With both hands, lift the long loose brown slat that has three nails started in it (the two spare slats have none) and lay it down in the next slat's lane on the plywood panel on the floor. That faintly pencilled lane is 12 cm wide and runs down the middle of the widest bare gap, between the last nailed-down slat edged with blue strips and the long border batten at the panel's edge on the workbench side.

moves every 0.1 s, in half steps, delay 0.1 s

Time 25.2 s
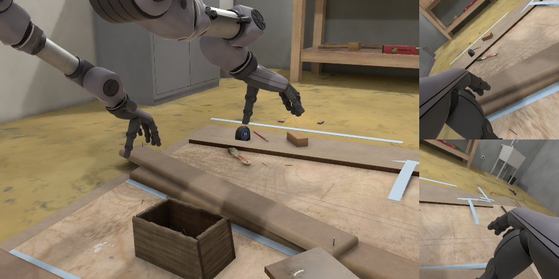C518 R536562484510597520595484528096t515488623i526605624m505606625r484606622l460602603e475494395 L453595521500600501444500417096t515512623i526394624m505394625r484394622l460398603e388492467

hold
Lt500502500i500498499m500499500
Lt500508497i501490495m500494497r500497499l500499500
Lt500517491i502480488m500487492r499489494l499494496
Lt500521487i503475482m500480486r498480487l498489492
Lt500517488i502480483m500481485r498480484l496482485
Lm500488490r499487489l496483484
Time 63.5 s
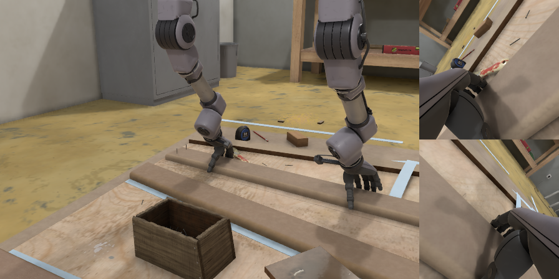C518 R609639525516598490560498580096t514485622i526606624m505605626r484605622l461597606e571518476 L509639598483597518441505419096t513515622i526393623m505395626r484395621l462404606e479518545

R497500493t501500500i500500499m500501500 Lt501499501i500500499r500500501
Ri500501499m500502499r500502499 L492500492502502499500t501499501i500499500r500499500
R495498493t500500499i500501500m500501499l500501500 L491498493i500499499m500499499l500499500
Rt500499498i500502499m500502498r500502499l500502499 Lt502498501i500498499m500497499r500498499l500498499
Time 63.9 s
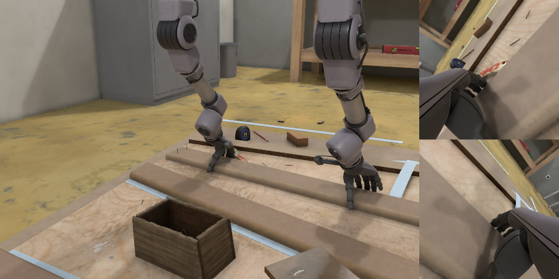C518 R610639525516598491559498580096t514484621i526608622m505607626r484607622l461598605e570519475 L510640599484597518441505419096t512519620i526390622m505394625r484393622l461403606e478519545

R496494495t500494497i501505497m500507496r499506496l499504498 L491492493t503501500i501495496m500494496r499495497l499495498
R496492495t500492497i501510493m500511493r499508495l498507496 L491488493t503506496i501490493m500490494r499491494l498490494
R498480496499500498500t501491497i501512492m500511493r499508495l497515489 L491476495504500500500t504510494i501489492m500489493r499491494l497487491
R499462498498500494500i501507496r499507495 L497460497505500502500t502509495i501491494m500491494r499491494
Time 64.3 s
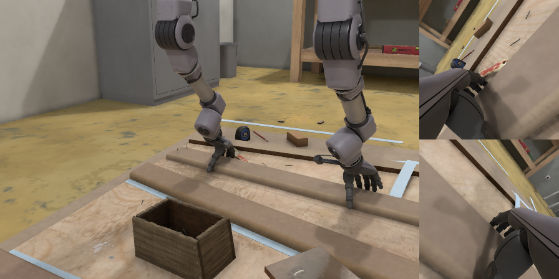C518 R609637524516598491559498580096t514477618i527616618m505616620r483614617l460603602e569518472 L508638598483597518441505419096t515521619i527384617m505385620r483386617l460396602e475518542

R497440497495500489500t501498499i500501500 L500440496507500506500t500504498i500496497r500495497l498492494
R491424495495500485500r500503498l499505495 L499422492508500508500i500499500m500499500l499495496
R484418489494500481500l499503497 L492414486511500510500t499502499i500502501m500501501
R482418484492502477500l499503497 L486416482514500511500i500502502
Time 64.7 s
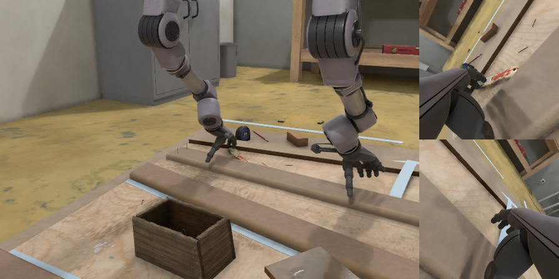C518 R608624524525596488559495581096t515474617i527619616m505620617r483619613l458611597e559514460 L508624597479595523441507420096t515525617i528378613m505379617r482380613l458386595e463514530

R484430483493502479500l499503497 L488432483511500510500i500503502
R490448487495500485500 L492452486508498509500
R496472495496500491500 L498472494
R502490499 L500490500503500501500
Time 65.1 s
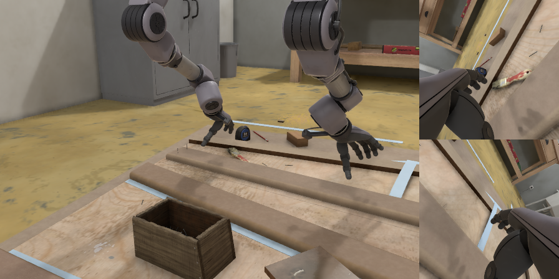C518 R605611520536592484559491581096t515474617i527619616m505620617r482620613l458611596e550511454 L505611594472591529441508420096t515527616i528380615m505380617r482380613l458388596e460511522

hold
hold
hold
L499500498
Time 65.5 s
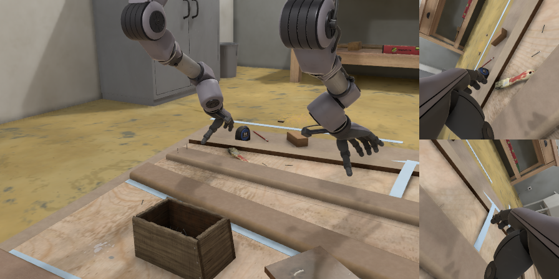C518 R606610520538591483559491580096t515474617i527619616m505620617r482620613l458612596e548510454 L505610594472591530441509420096t515527616i527381616m505380617r482380613l458388596e459510520

R500500500
Rl499503497
R498500501
hold
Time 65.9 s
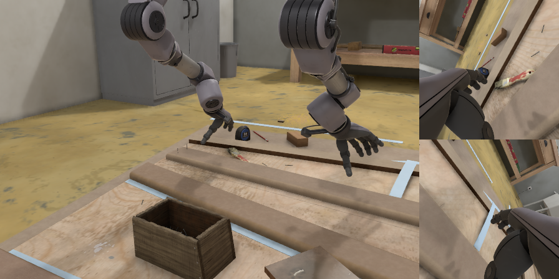C518 R606610520538591483559491580096t515474617i527619616m505620617r482620613l458612596e548510454 L505610594472591530441509420096t515527616i527381616m505380617r482380613l458388596e459510520

hold
hold
hold
hold
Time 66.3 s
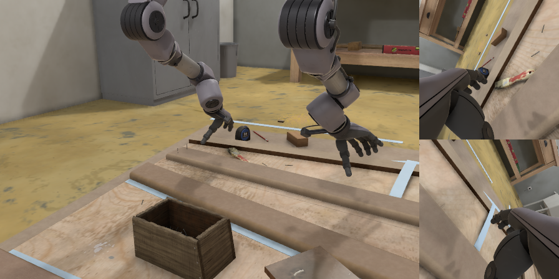C518 R605610520538591483559491580096t515474617i527619616m505620617r482620613l458612596e548510454 L505610594472591530441509420096t515527616i527381616m505380617r482380613l458388596e459510520

hold
hold
hold
hold
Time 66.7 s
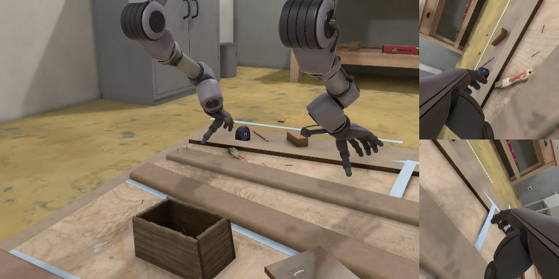C518 R605610520538591483559491580096t515474617i527619616m505620617r482620613l458612596e548510454 L505610594472591530441509420096t515527616i527381616m505380617r482380613l458388596e459510520

done
